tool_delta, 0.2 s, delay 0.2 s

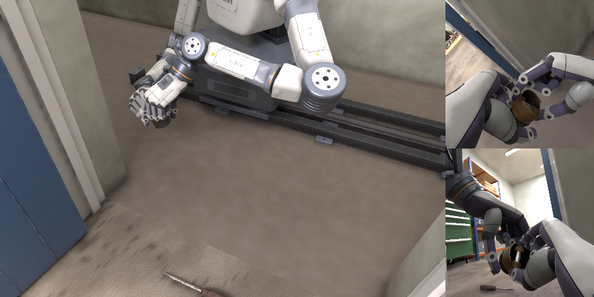R -181 524 725, 56 24 -79, -43 -73 -53, 20, tips 12 22 123, 16 70 125, 6 45 63, -10 43 56, -22 42 51. L -174 527 711, -10 100 1, 82 8 57, 44, tips 15 -6 125, 15 -88 126, 6 -44 74, -10 -40 66, -22 -40 59. Base. Camera 746, 0 67 74, 100 -1 0

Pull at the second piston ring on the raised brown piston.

R500500500500500500485t508542482i505464484m500500500r500500500l501499501 L501500503499501500500t500500500i500500500m500500500r500500500l501500499 B500500500
